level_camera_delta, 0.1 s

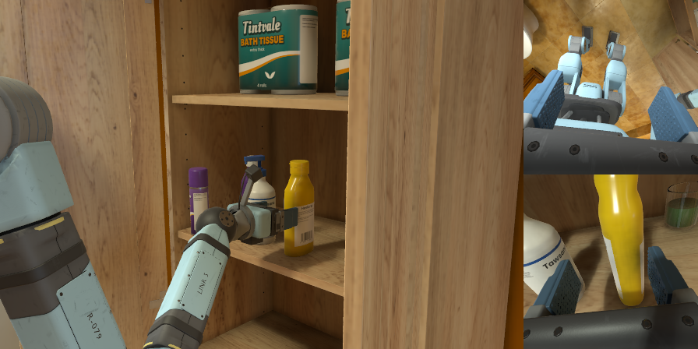R 29 281 1020, 68 5 74, 74 0 -68, 75. L -550 68 937, 0 100 0, 100 0 1, 94. Camera 378, 0 19 98, 100 1 0

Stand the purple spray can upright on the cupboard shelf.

R457501514500495500493 L500500501
